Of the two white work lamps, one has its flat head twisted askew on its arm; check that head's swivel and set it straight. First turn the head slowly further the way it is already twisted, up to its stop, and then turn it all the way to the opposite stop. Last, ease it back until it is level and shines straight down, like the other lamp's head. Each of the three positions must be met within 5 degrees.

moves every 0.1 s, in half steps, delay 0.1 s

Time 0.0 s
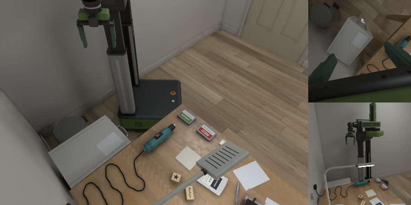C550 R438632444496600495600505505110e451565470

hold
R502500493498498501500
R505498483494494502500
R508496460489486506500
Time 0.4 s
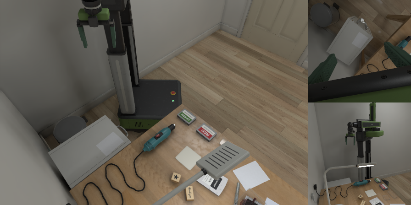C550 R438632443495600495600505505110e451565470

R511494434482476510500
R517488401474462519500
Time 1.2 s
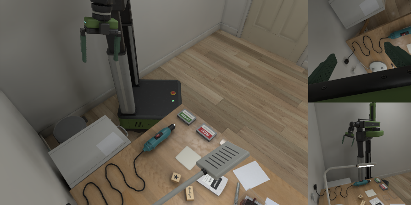C550 R445627413483593466586531540110e464565458

R567454373485438551500
R575456383492438553500
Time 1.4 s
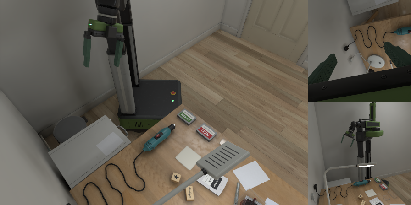C550 R450623399477586455569547555110e470565453

R583460393499438555500
R591468403504440556500
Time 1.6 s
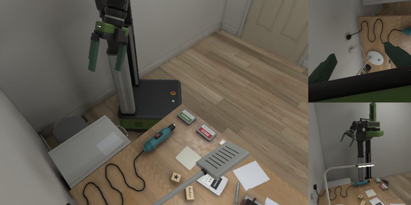C550 R456620389473581448550558564110e477565448

R600474414511440555500
R609482424516442554500
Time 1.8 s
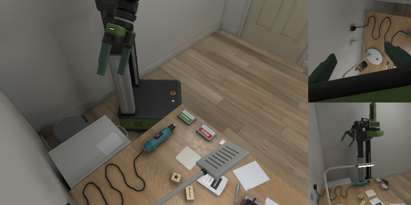C550 R461618382470578445534563570110e485565443

R616488434522442552500
R623494442526442551500
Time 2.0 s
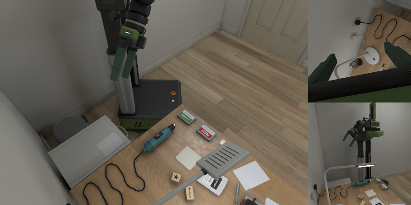C550 R471615374467574442505563577110e494565438

R629498446528442550500
R634498453529442548500
